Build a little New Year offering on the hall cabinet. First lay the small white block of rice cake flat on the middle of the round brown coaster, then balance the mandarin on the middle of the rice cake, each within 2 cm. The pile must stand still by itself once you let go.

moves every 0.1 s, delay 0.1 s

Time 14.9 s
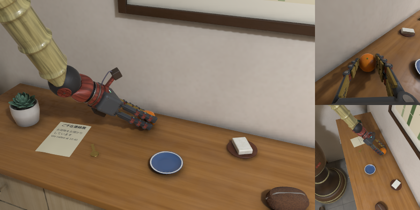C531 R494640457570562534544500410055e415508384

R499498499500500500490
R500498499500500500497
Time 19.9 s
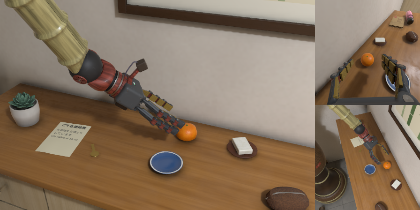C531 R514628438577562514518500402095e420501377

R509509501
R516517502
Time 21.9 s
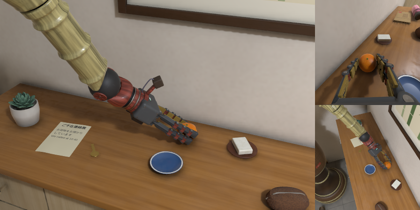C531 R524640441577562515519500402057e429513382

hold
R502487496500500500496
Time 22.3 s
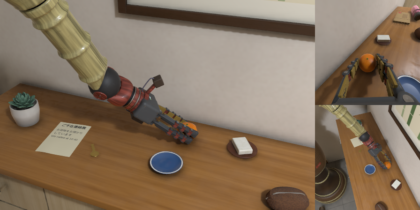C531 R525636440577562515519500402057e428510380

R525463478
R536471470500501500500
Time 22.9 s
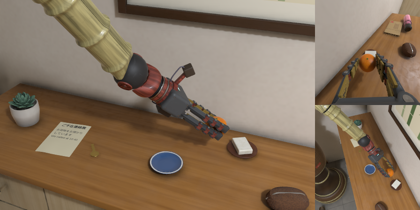C531 R544626425577562514518500402056e435505368

hold
hold
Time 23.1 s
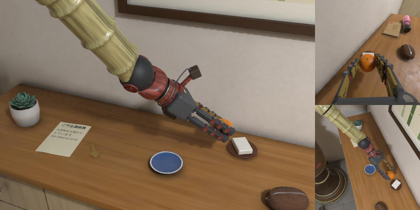C531 R545625424577562514518500402056e435505368

hold
R500498498
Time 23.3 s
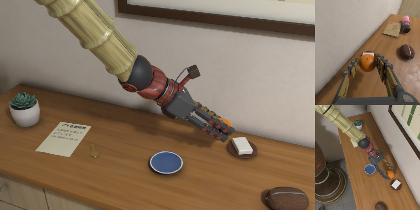C531 R545625424577562514518500402056e435505368

hold
hold
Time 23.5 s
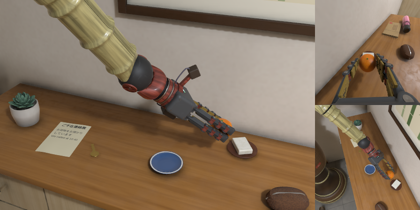C531 R545625424577562514518500402056e435505368

hold
hold
R508500500
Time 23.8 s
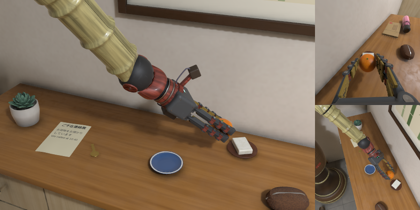C531 R545625424577562514518500402056e435505368

R519502502
R532507503
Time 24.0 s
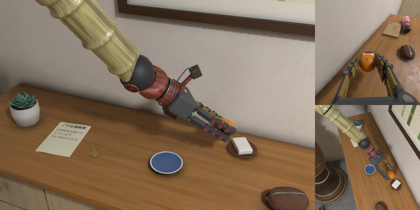C531 R548626425577562514518500402056e438507368

R537512504
R531516504
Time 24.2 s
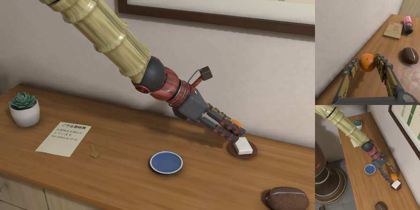C531 R556629426577562514518500402056e442511370

R519516502
R507512500
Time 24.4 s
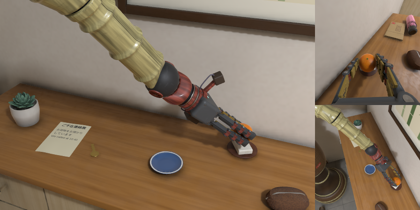C531 R561633426577562514518500402056e446516371

R500507499
R498503498
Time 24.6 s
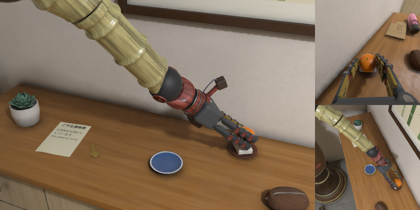C531 R562635427577562514518500402056e447517371

hold
hold
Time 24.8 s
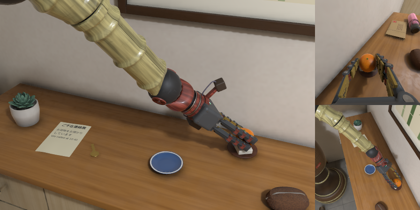C531 R562635427577562514518500402056e447518371

hold
hold
R499498499500500500519
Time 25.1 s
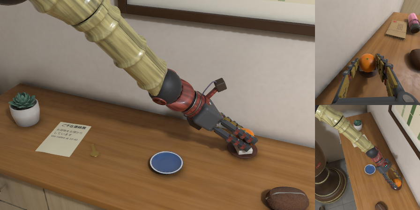C531 R562635427577562514518500402056e447518371

hold
hold
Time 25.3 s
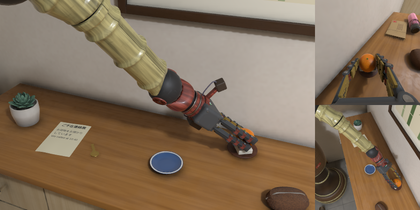C531 R562635427577562514518500402057e447518371

R499498498
hold
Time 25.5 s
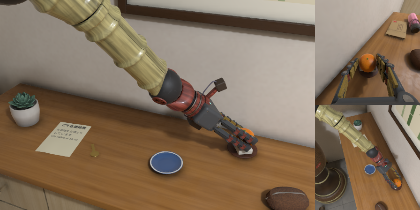C531 R562635427577562514518500402068e447518371

hold
hold
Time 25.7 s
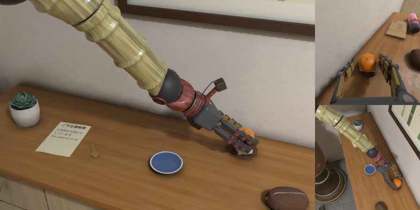C531 R562635427577562514518500402076e447518371

hold
R496495498500500500526
R489488496
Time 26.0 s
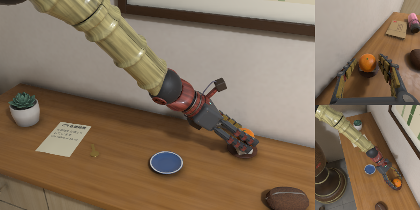C531 R561635427577562514518500402076e447518371

R480478494
R470471492
